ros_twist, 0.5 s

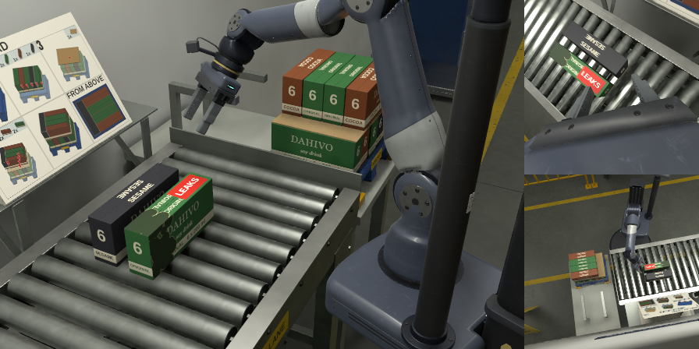R 564 149 1090, 15 55 -82, 95 -30 -2, 72. Base. Camera -423 886 1699, 62 -59 -52, -69 -73 0

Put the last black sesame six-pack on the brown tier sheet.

twist: {linear: {x: 0.013, y: 0.160, z: -0.056}, angular: {x: -0.01, y: -0.02, z: 0.74}}
gripper: {position: 0.072}
cmd_vel: {linear: {x: 0.000, y: 0.000}, angular: {z: 0.000}}
